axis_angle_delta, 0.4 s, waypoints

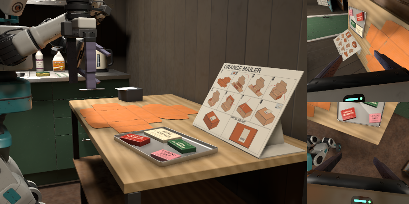R 170 -603 1065, 0 0 -100, 0 -100 0, 128. L 416 -166 1062, 52 -71 -47, -19 44 -88, 128. Base. Camera -113 -1413 1169, 53 83 -19, 84 -54 0

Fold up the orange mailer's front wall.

right position: -0.1 -0.1 0.0
left position: -0.3 7.5 -5.9; rotation: 0.20 0.65 0.73 32.6
base: 0.0 0.0 0.0
